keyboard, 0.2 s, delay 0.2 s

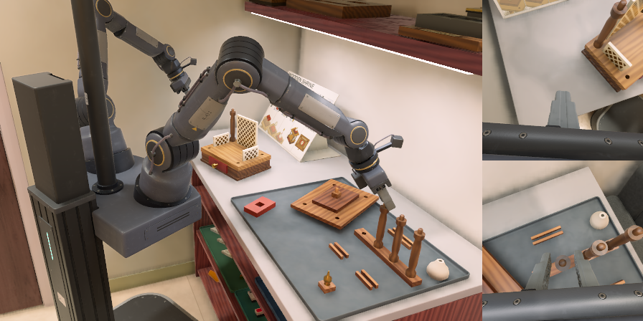R 376 546 933, 54 84 3, 6 0 -100, 33. L -185 520 1666, 50 86 2, -4 4 -100, 0. Base. Camera 707, 0 42 91, 100 -1 0

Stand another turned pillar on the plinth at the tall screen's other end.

R> x33
